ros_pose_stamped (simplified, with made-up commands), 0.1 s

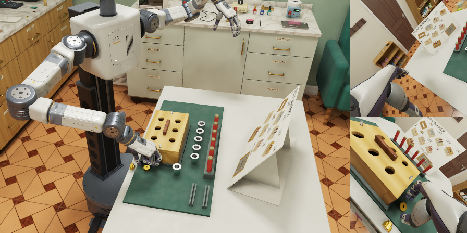R 524 -292 909, 0 0 -100, 74 67 0, 39, tips 14 19 124, 24 74 125, 6 74 125, -10 40 66, -21 39 59. L 403 425 1193, 0 0 -100, -100 0 0, 96, tips 15 12 123, 21 -106 124, 4 -106 125, -13 -107 122, -28 -104 102. Base. Camera 1189 -981 1810, -50 64 -58, 78 62 2
right_pose: {position: {x: 0.5235, y: -0.2919, z: 0.9093}, orientation: {x: 0.403, y: 0.915, z: -0.002, w: 0.001}}
right_gripper: {position: 0.0394}
right_thumb: {thumb_x: 0.0144, thumb_y: 0.0194, thumb_z: 0.1245}
right_index: {index_x: 0.0237, index_y: 0.0735, index_z: 0.1250}
right_middle: {middle_x: 0.0060, middle_y: 0.0741, middle_z: 0.1253}
right_ring: {ring_x: -0.0097, ring_y: 0.0403, ring_z: 0.0658}
right_little: {little_x: -0.0214, little_y: 0.0389, little_z: 0.0595}
left_pose: {position: {x: 0.4033, y: 0.4248, z: 1.1929}, orientation: {x: 0.707, y: -0.707, z: 0.000, w: 0.000}}
left_gripper: {position: 0.0960}
left_thumb: {thumb_x: 0.0150, thumb_y: 0.0120, thumb_z: 0.1231}
left_index: {index_x: 0.0211, index_y: -0.1056, index_z: 0.1242}
left_middle: {middle_x: 0.0040, middle_y: -0.1062, middle_z: 0.1253}
left_ring: {ring_x: -0.0126, ring_y: -0.1069, ring_z: 0.1215}
left_little: {little_x: -0.0282, little_y: -0.1044, little_z: 0.1022}
base: {forward: 0.0000, left: 0.0000, turn_left: 0.000}

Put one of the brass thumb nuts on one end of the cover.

right_pose: {position: {x: 0.5235, y: -0.2920, z: 0.9033}, orientation: {x: 0.404, y: 0.915, z: -0.002, w: 0.001}}
right_gripper: {position: 0.0393}
right_thumb: {thumb_x: 0.0145, thumb_y: 0.0195, thumb_z: 0.1245}
right_middle: {middle_x: 0.0060, middle_y: 0.0744, middle_z: 0.1252}
right_ring: {ring_x: -0.0097, ring_y: 0.0398, ring_z: 0.0662}
right_little: {little_x: -0.0208, little_y: 0.0395, little_z: 0.0587}
left_pose: {position: {x: 0.4028, y: 0.4246, z: 1.1928}, orientation: {x: 0.707, y: -0.707, z: 0.000, w: 0.000}}
